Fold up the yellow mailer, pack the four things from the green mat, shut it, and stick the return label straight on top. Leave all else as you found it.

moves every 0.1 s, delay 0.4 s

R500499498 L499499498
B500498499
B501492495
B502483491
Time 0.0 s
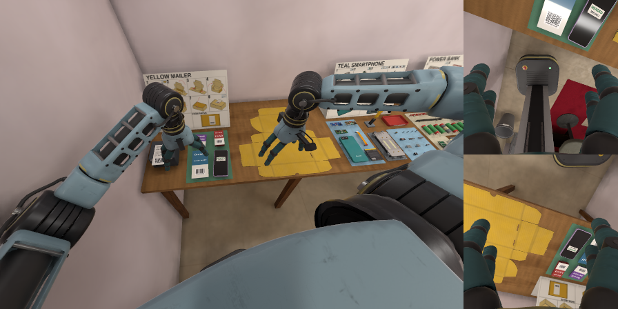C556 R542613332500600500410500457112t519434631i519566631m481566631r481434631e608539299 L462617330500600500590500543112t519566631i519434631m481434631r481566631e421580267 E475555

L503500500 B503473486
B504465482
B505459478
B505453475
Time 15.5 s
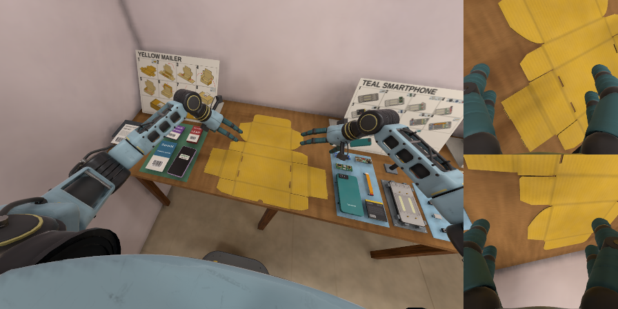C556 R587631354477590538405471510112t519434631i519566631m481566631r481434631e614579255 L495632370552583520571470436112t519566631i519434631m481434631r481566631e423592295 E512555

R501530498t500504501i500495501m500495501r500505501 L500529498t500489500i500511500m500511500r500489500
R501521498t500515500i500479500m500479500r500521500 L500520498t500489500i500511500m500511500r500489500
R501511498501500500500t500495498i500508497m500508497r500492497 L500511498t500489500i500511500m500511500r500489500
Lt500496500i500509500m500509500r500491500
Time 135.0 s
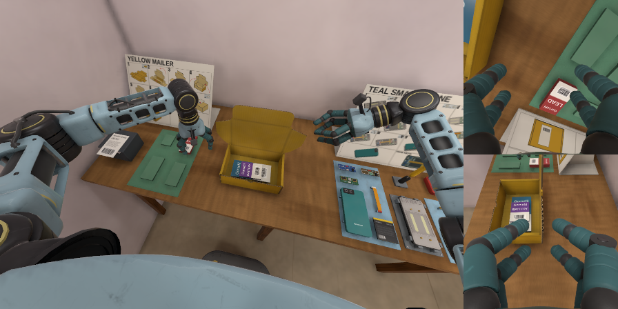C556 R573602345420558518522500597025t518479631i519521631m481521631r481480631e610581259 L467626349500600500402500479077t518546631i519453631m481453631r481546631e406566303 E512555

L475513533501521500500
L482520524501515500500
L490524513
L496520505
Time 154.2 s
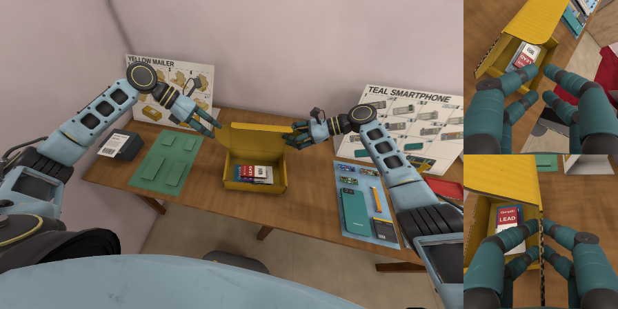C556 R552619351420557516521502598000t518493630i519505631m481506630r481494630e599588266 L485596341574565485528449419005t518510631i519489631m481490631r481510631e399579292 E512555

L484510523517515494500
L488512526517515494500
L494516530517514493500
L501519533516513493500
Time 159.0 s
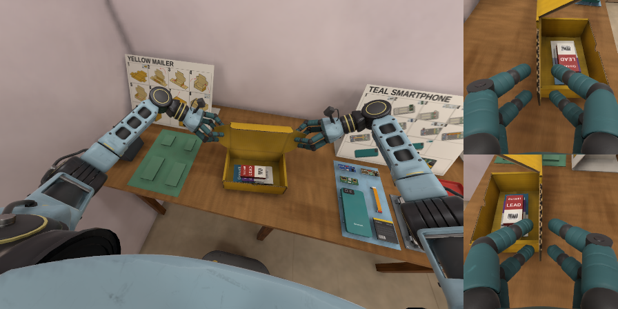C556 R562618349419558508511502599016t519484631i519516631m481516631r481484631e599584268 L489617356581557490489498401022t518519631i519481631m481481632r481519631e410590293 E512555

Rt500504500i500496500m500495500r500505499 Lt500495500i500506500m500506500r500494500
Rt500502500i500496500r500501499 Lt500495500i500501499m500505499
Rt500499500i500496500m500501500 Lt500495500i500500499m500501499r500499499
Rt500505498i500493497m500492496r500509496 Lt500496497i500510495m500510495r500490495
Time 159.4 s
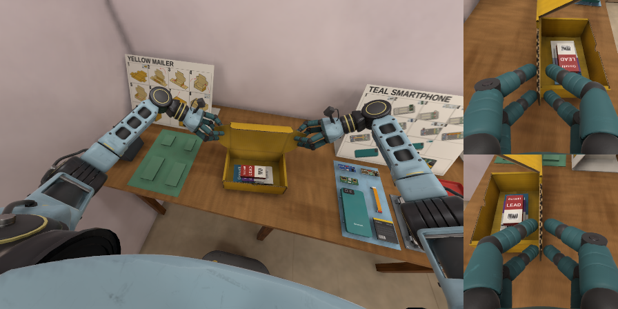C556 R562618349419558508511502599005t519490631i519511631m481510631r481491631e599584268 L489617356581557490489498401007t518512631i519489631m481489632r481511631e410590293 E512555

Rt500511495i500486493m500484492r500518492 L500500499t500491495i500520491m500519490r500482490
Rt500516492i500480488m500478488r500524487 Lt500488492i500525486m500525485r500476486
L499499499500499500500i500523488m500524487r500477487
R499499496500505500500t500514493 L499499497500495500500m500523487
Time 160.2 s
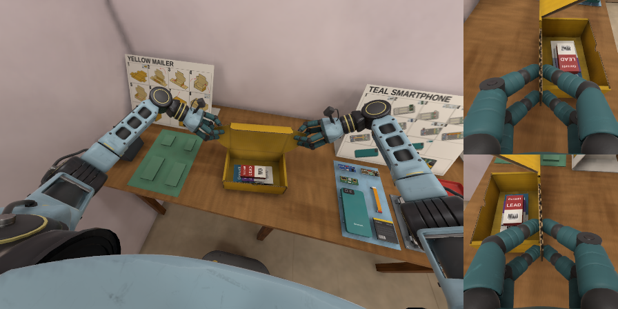C556 R562618349419558508511502599000t519493630i519507631m481507631r481494631e599585268 L489618357581557490489498401000t518506630i519493631m481493631r481507631e410590293 E512555

R494499486500525500500 L498499492500479500500
R493499487500525500500 L499499491500479500500
R492499487500525500500 L500499491500478500500
R491499488500525501500 L501500491500478500500i500519490r500479488
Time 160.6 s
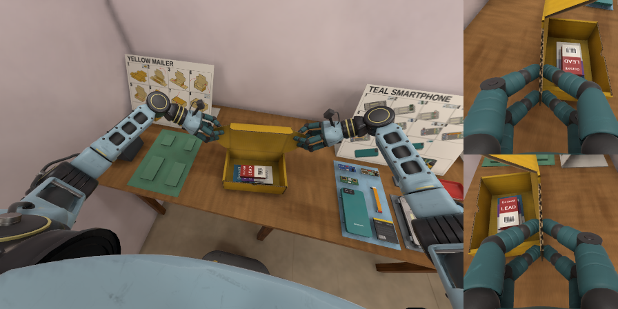C556 R561618347421558521526501596000t519493630i519507630m481507631r481494631e605588259 L488617355582558501503498400000t518507630i519494631m481493631r481506631e405590288 E512555

R490500488500525501500i500480489m500478488r500520489 L502500492500479500500
R489500489500525501500 L502500492500479499500
R488500489500525500500 L503500492500479499500
R487500490501524500500 L504500493500478499500
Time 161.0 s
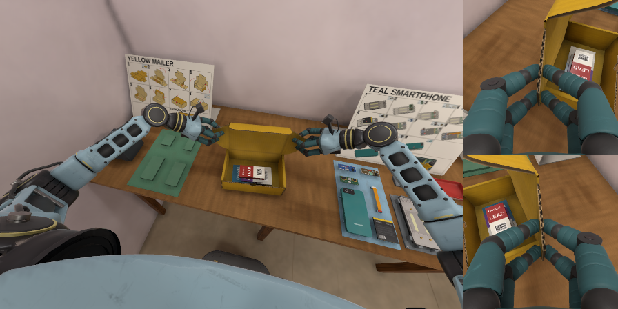C556 R559617344431559542553501585000t519493630i519507630m481508631r481495631e611590246 L488617354578558521527499404000t518508630i519494630m481493632r481506631e397588282 E512555

R486500491501524501500 L505500493499478500500
R485500492501524501500 L506500494499478500500
R484500494500525501500 L506499495499478499500
R485499495500525502500 L507499495499478497500
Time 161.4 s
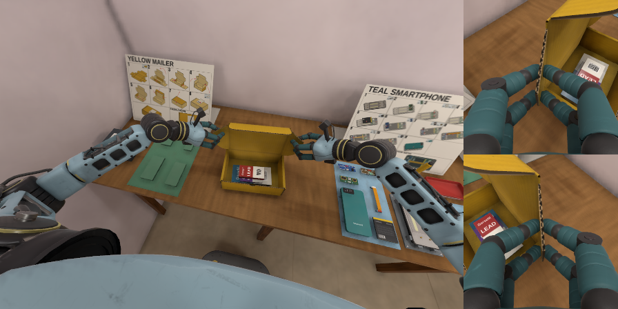C556 R557617342446560560575501566000t519494630i519507630m481508631r481495631e615589238 L488617352571558539549499413000t518508630i519495631m481492632r481505631e393587278 E512555

R484499495499525504500 L508499495498479496500
R484499495499525507500 L509499495497479494500
R483499496500524508500 L510499495496480493500
R484499498500523509500 L511499495496479492500e532526489
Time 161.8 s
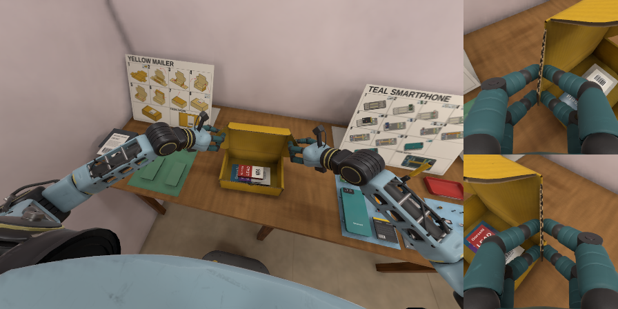C556 R554617339462559571588501547000t519494630i519508631m481508631r481494631e612594234 L489617351561559553566499425000t518508630i519494631m481492632r481505631e396593274 E512555

R485500499501522509500 L512500495497479491500
R485500501502522509500 L513500496498479491500
R485501502502522508500 L514501496499479491500
R486500503503522508500 L514500497500478491500
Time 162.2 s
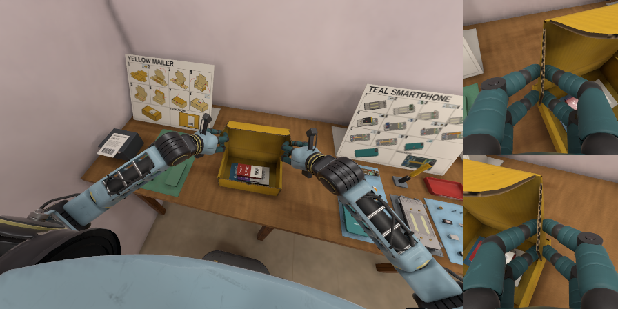C556 R549617338482559579598507517000t519494630i519508631m481507631r481494631e601605233 L492617349548558566583493445000t518507630i519494631m481492632r481505631e404602270 E512555

R486500504504521508500e459515504 L515500498500478491500
R487500504505521508500e461512504 L515500499501479491500
R487500505506520507500e462509505 L515500500502480491500
R488500505506518506500r500522487 L513500500503482492500
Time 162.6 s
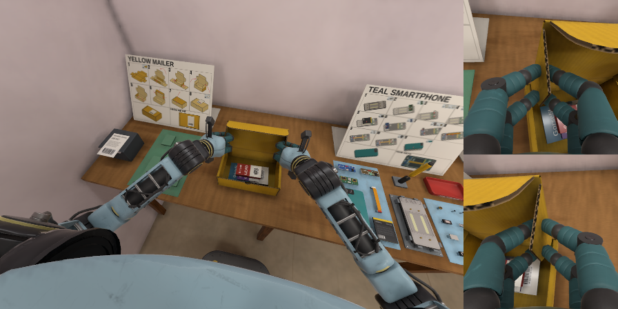C556 R546618338494557582599516496000t519493630i519507630m481507631r481494631e587613233 L495618348538556573592484464000t518508630i519494631m481493631r481506631e415610265 E512555

R490500504505514504500e465505501 L511500500503486493500
R494500501502505502500e476504496 L506500498501495497500
R499500498499496499500e493502493 L501500497499505501500e492498504
R503499495496487497500 L496499496498513504500
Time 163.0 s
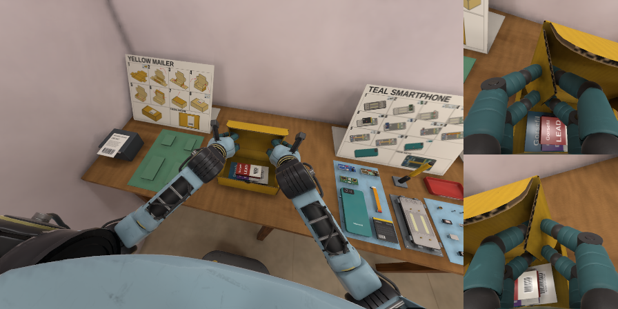C556 R543617340510553584593525473000t519492631i519507630m481507630r481493632e575617234 L498617349524553581596475487000t518509630i519494631m481493631r481507632e429616261 E512555

R506499493495482495500 L493499496497519506500t500485493i500517491r500477486
R508500493495479494500 L491500497498521508500
R509500494495478493500 L489499498498522509500
R510499495496478492500 L488499498499522509500e459481517
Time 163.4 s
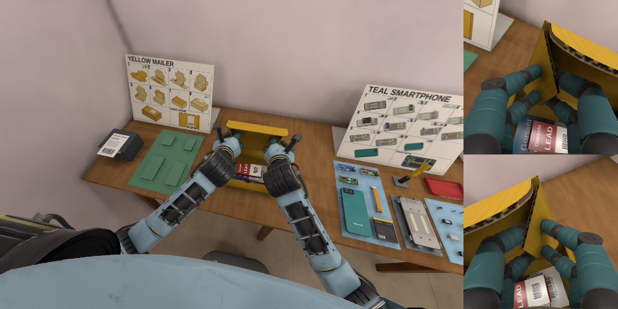C556 R541617341520550584587530462000t519492631i519506630m481507630r481493632e566618233 L500617349516550585595470500000t518509631i519495630m481493631r481507632e435618259 E512555

R510499495496478492500i500481490m500480489r500523486 L488499499500523509500
R511499496497478492500 L488499501501522508500
R511498497498479492500e541481502 L489499502501521508500
R510499498499482492500 L490499502501518507500
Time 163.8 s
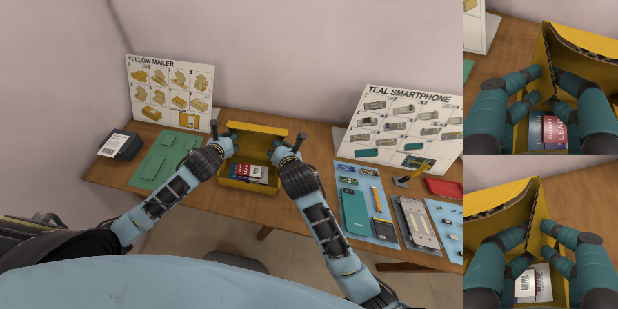C556 R543618339508553584594524476000t519492631i519506630m481507630r481493632e576617231 L498617348527553580596476483000t518508631i519494630m481493631r481507632e424615262 E512555

R509499498499485494500 L492499502502515506500i500519490r500476486
R506499499500490496500 L494499501
L497499500501505502500
hold
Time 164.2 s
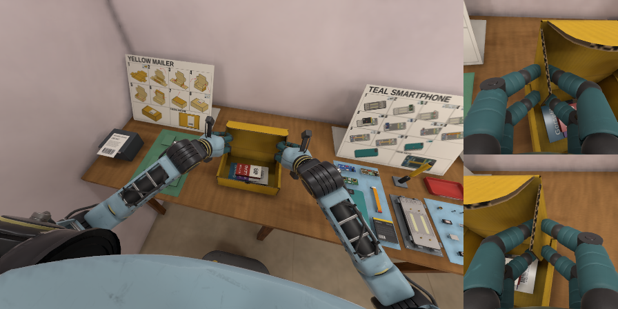C556 R547618338491557581599513502000t519493630i519507630m481507630r481493631e589612231 L494618349542557571590487457000t518507630i519494631m481494631r481507632e411607267 E512555

hold
hold
Rt500509496i500485492m500484492r500517491 Lt500490495i500515493m500518491r500482490
R500498499t500503499i500495498m500495498r500506498 L500498499t500497498i500505498m500506497r500494497
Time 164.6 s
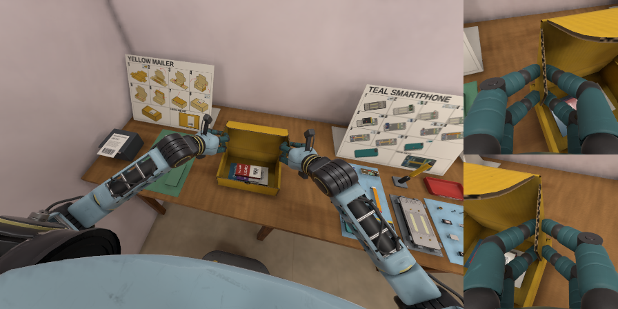C556 R549618338483558579598508516000t519493630i519507630m481507630r481494631e596608231 L492617349548558566584492446000t518507630i519494631m481493631r481507632e405603269 E512555

Rt500499500i500501500m500501500r500499500 Lt500501500i500499500m500499500r500501500
R501496497t500497500i500503500m500503500r500497500 L499496497t500503500i500497500m500497500r500503500
R505490489500497498500t500495500i500505500m500505500r500495500 L493492492501502501500t500505500i500495500m500495500r500505500
R509485480500494496500t500484500i500515500m500515500r500483499 L485486487502505503500t500516500i500484499m500484499r500517499
R514482477501488495500t500487500i500513500r500485499 L478483485503509504500t500513500r500515499
R517484480501483495500m500510500r500489499 L476483486502514505500t500509501i500489500m500490500r500511500
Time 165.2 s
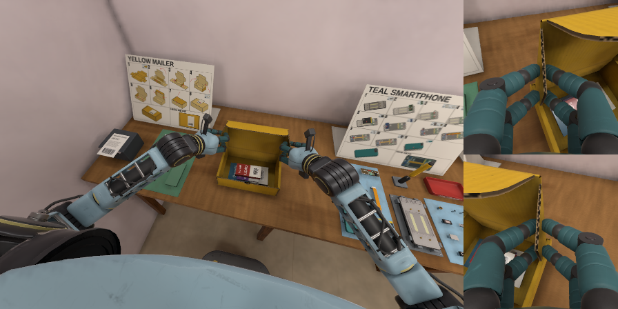C556 R549617338483558579598507516000t519493630i519508630m481508631r481493632e596608231 L492617349548558566584493446000t518508630i519493631m481493631r481507632e404602270 E512555

R518490490500479496500t500497500i500504500r500496500 L480488494502518504500i500496500m500496500
R518495499500476497500 L484494502501521503500r500501500
R517499507499475499500 L487499510500522501500
R518501510499475500500 L488500514500523501500
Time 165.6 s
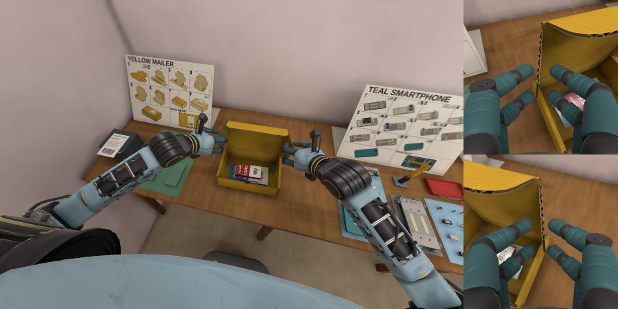C556 R551614333480559578598504522023t519480631i519519631m481519631r481481631e602605228 L488614346550558565581495442024t518521631i519481631m481481631r481520631e399598269 E512555

R518501511499475500500 L489500516500523500500
R518501511500475500500 L489500517500522500500
R517501511500475500500 L489501516500522500500
R516501512500475500500 L490501516500523500500
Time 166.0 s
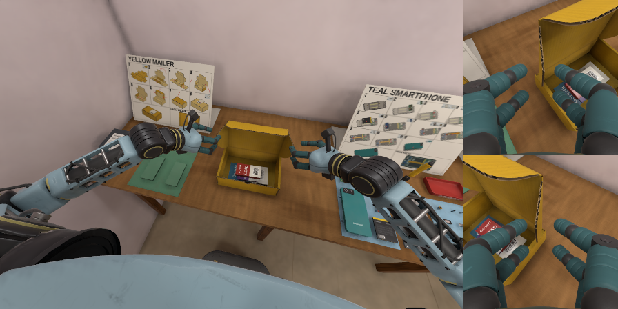C556 R556612331463560571589500546029t519477631i519523631m481523631r481477631e613593227 L483612346560559553566500425030t518523631i519477631m481477631r481524631e388584270 E512555

R515501512500474500500 L491501515500524500500
R515502511500474500500 L492501515500524500500
R514502511500474499500 L493501514500523500500
R514502511500475499500 L493501514500523501500
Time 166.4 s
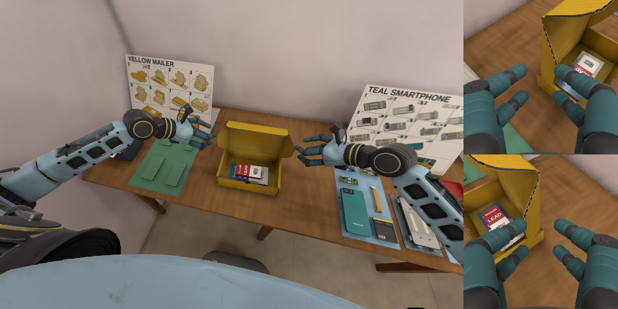C556 R562612335445561557573500569030t519477631i519523631m481523631r481477631e617587231 L479612350571560536545499411030t518523631i519477631m481477631r481524631e387579275 E512555

R511501511500475499500 L493501514500523501500
R507501511499477499500 L493502514500523501500
R496499511499482499500 L496502513500522501500
R486497510500489499500 L500500511500520501500
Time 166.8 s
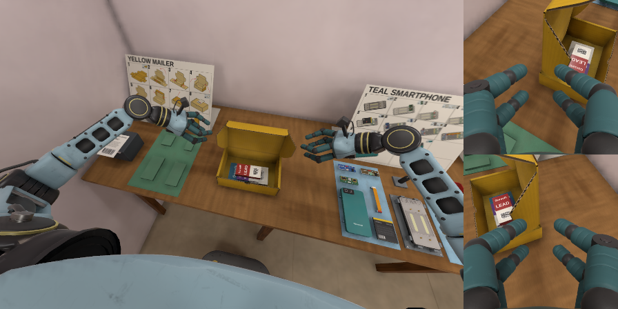C556 R566613338431561539550501587030t519477631i519523631m481523631r481477631e614589241 L476613355578560516520499402030t518523631i519477631m481477631r481524631e394583281 E512555

R485497506 L510499506500515501500
L517497501500510501500
R497499499500499500500 L516497498
hold
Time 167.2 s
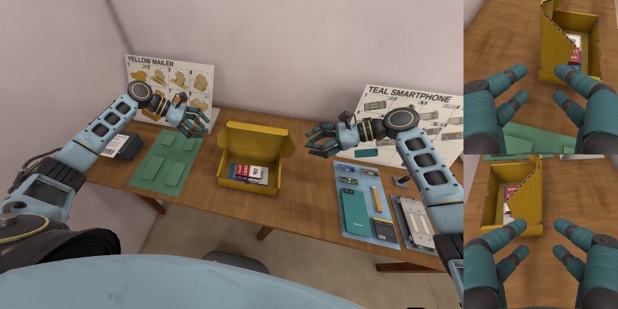C556 R569614341424562521527501596030t519477631i519523631m481523631r481477631e609587255 L474614359579561497497499400030t518523631i519477631m481477631r481524631e403585291 E512555

R500499499500500500500
hold
hold
hold
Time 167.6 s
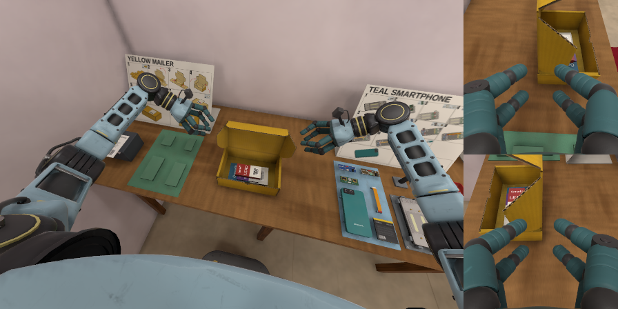C556 R565613343423562516521501598030t519477631i519523631m481523631r481477631e607587258 L478613361577561483480499402030t518523631i519477631m481477631r481524631e411584297 E512555

R488499500 L511499495
R477499501501500500500 L522499492501500500500
R470500502 L528500489
R471500501502500500500 L527500489502499499500
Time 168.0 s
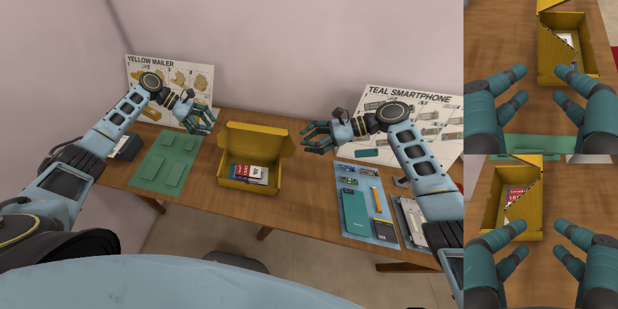C556 R565613344423562516521501598030t519477631i519523631m481523631r481477631e607587258 L479613361577561483480499402030t518523631i519477631m481477631r481524631e411584298 E512555

R473501499502500500500 L524501488502499499500
R475502496503500500500 L521502487504500499500
R481506489507500499500t500500501 L513505483507500498500e491506490
R487510482511500498500 L505509478511500497500e481507481
